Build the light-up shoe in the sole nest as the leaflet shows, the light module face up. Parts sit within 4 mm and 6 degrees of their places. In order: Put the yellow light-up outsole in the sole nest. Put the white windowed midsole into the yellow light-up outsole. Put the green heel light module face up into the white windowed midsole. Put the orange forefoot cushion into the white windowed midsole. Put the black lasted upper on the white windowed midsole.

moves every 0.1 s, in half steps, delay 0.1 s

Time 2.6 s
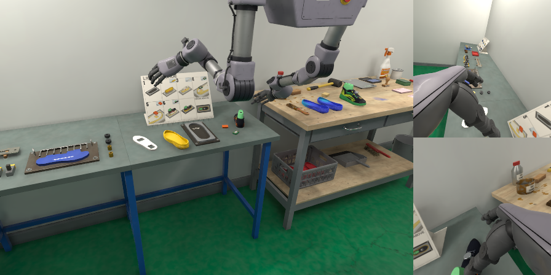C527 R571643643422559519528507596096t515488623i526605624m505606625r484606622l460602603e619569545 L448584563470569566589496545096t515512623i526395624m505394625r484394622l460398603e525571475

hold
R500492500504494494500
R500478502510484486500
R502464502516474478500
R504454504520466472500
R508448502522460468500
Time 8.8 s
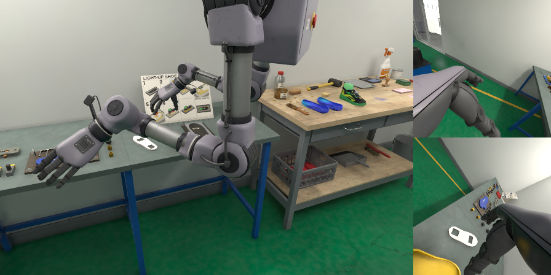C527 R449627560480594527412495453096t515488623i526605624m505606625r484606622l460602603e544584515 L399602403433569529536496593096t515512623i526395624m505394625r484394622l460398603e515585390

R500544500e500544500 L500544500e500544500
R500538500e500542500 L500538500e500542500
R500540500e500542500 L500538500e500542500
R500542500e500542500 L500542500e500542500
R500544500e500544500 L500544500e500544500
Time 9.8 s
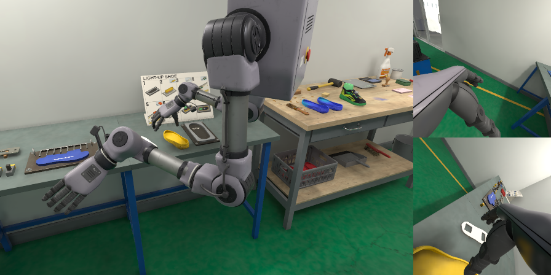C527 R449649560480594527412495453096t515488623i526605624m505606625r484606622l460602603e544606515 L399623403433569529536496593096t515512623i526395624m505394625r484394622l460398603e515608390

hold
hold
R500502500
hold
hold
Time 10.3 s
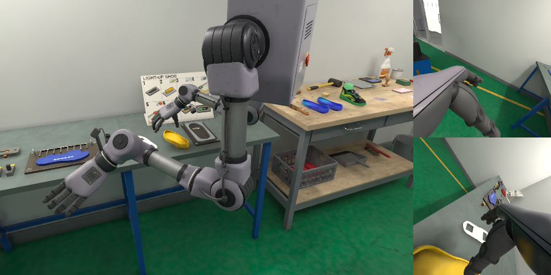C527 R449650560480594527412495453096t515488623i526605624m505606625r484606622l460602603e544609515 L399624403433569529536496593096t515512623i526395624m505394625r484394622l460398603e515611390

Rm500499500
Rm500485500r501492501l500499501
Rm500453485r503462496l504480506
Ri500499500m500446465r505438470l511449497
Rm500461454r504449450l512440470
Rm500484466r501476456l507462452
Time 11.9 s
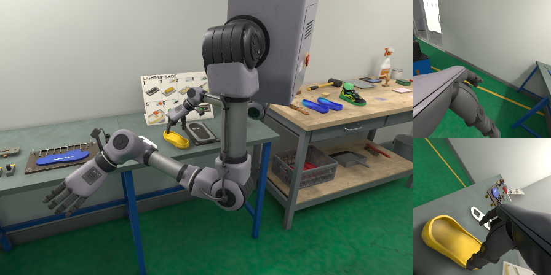C527 R459659572480594527412495452047t515502626i524584627m505543573r489540565l473538559e553608526 L399625404434569529536496593096t515512623i526395624m505394625r484394622l460398603e515611390

R506516506t500514499i499490499m500500498r500500498l500500498
Rt500496499i501505499m500500501r500500501l500500501
Rt500494499i501509499
hold
hold
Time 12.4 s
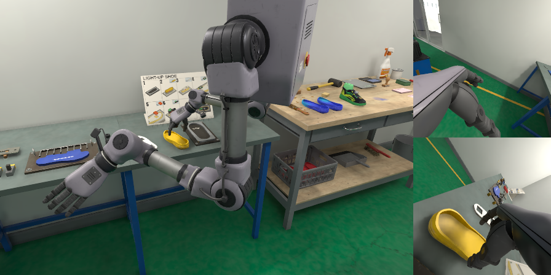C527 R460662573480594527412495452052t515501625i525592626m505543574r489540566l473537559e554607527 L399625403433569529536496593096t515512623i526395624m505394625r484394622l460398603e515611390

hold
R498522496
R498544494
R500546494
R500532498500498500500
R500516500
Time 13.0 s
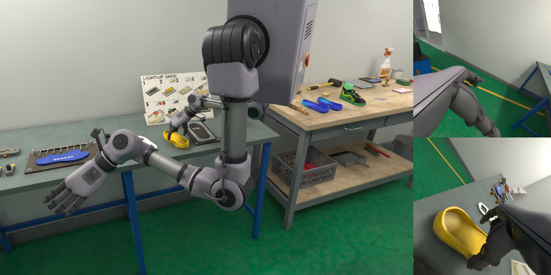C527 R460668572480594527412495452053t515500625i525593626m505543574r489540566l473537560e552607526 L399625403433569529536496593096t515512623i526395624m505394625r484394622l460398603e515611390

R500504500500500500500
hold
hold
hold
Rt500502500i500496500
Rt500505500i499493500
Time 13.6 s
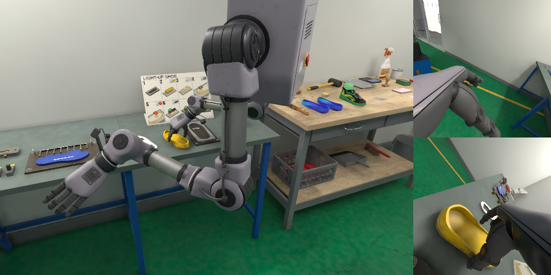C527 R460670572480594527413495452053t515500625i525593626m505543574r489540566l473537560e552607526 L399625403433569529536496593096t515512623i526395624m505394625r484394622l460398603e515611390

Rt500508500i499490500
Rt500510500i499490500
Rt500510500i500500501
Rt500499500i500498500
Rt501500500i500494500m500500498r500500498l500500498
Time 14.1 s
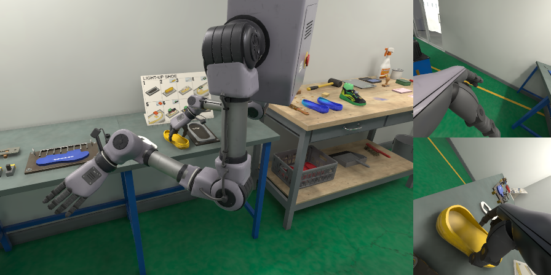C527 R460670572480594527413495452041t515509625i524586626m505543574r489540566l473537560e552607526 L399625403434569529536496593096t515512623i526395624m505394625r484394622l460398603e515611390

Rm500500497r500500497
R500496500t500503500i500496500m500500497r500500497l500500497
R500484502t500504500m500500497r500500497
R508472508m500500497l500501498
R522460520500504500500t500504500i500497500r500501498
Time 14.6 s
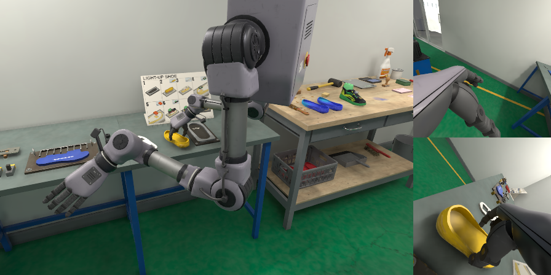C527 R460668572480594527413495452041t515506625i524582626m505543570r489540562l473538556e552607526 L399625403433569529536496593096t515512623i526395624m505394625r484394622l460398603e515611390

R546460538500508500500l500501499
R566464556500514500500t500504500i500496500m500500499
R580472567500518500500
R584480571500520500500
R582490571500520500500
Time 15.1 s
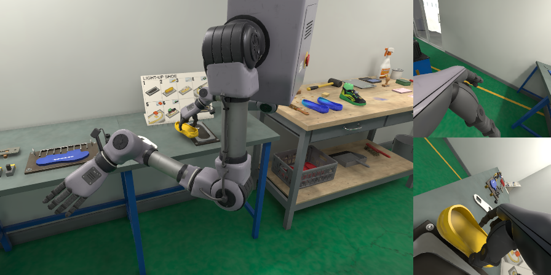C527 R475659585483594529408495461041t515507625i524582626m505543568r488541561l473539555e567604535 L399625403434569529536496593096t515512623i526395624m505394625r484394622l460398603e515611390

R578502568500518500500
R560516552500512500500
R538530532
R516528512
R504516502
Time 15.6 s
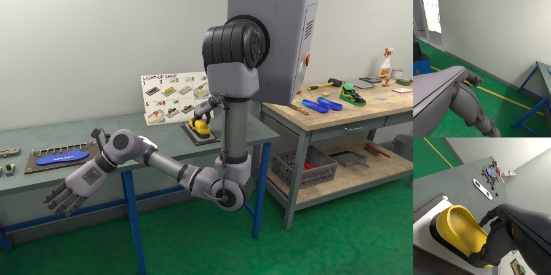C527 R490663598486594530404495472040t515507625i524582626m505543568r488541561l473539555e581596544 L399625403434569529536496593096t515512623i526395624m505394625r484394622l460398603e515611390

hold
hold
hold
hold
R496506498504502502500
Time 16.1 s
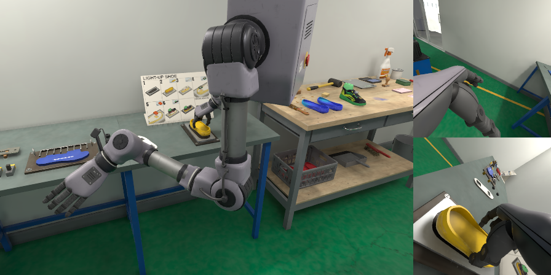C527 R490664598486594531404495471040t515507625i524581626m505543568r488541561l473539555e580596544 L399625403433569529536496593096t515512623i526395624m505394625r484394622l460398603e515611390

R494512496510502504500
R496518496508502504500
R500520498
R500514502502500502500
R498510500
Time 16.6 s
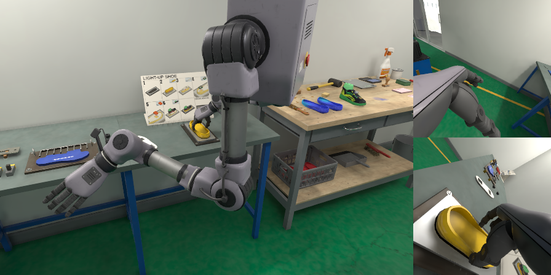C527 R490667597485592535404495472040t515507625i524581626m505543568r488541561l473539555e579598541 L399625403433569529536496593096t515512623i526395624m505394625r484394622l460398603e515611390

hold
R500502500
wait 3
Rt500503500i500498500
R500500500t500501500i500499500
Rt500499500i500501500
hold
Rt500499500i500501500
Rt500499500i500501500
Rt500495500i500505500
R498496500t501494500i501508500m500500503r500499503l500499502
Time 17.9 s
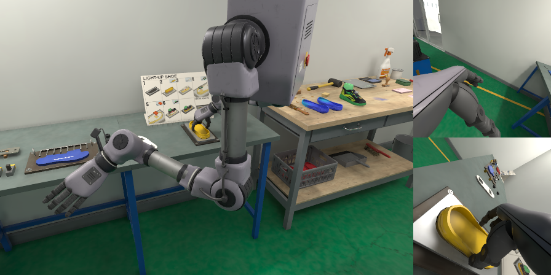C527 R490668597484592535404494472044t514505624i524584626m505543568r488541561l473539555e579599540 L399625403433569529536496593096t515512623i526395624m505394625r484394622l460398603e515611390

R496478498m500500505r500499504l500499503
R490460496500502500500t500499500m500500505r500499504l500499503
R466450484494510506500t500501500l500500502
R438450472488520514500
R412466461482532524500m500500501r500500501l500500501
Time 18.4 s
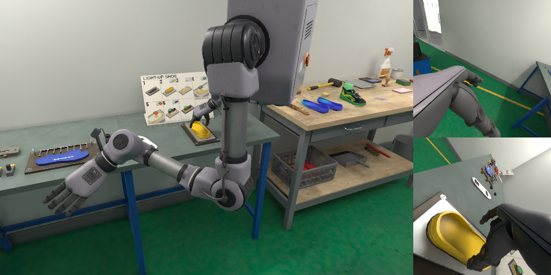C527 R487661596484592535403493475053t515500625i525592626m505543573r489540565l473538558e580598541 L399625404434569529536496593096t515512623i526395624m505394625r484394622l460398603e515611390

R404484455478540530500
R404496455474544532500
R410502459468544530500
R414502463462546524500
R414502463458546518500
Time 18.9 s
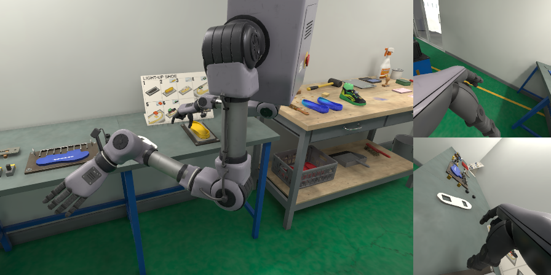C527 R463657585471593522406468513052t515500625i525592626m505543574r489540566l473538559e564607526 L399625403433569529536496593096t515512623i526395624m505394625r484394622l460398603e515611390

R412500463454546510500
R412502463450544502500
R404502463448544494500
R400504461448544486500
R402512461456538484500
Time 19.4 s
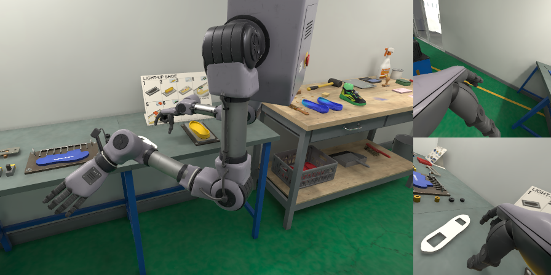C527 R439658575468595494424478561052t515500625i525592626m505543574r489540566l473538559e539608516 L399625403433569529536496593096t515512623i526395624m505394625r484394622l460398603e515611390

R410524463466530486500
R444536474480518490500
R472538486490510496500
R492528494
hold
